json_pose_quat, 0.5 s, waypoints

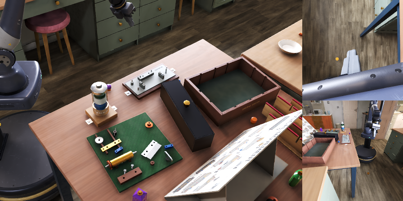R 629 211 930, 43 16 -89, 74 -63 25, 0. Base. Camera 559 -1103 1745, 10 69 -72, 99 -9 5
{"arm": {"position": [0.629, 0.211, 0.930], "rotation": [0.025, 0.871, 0.430, 0.235], "gripper": 0.000}, "base": [0.000, 0.000, 0.000]}

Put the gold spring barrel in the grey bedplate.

{"arm": {"position": [0.629, 0.211, 0.809]}}
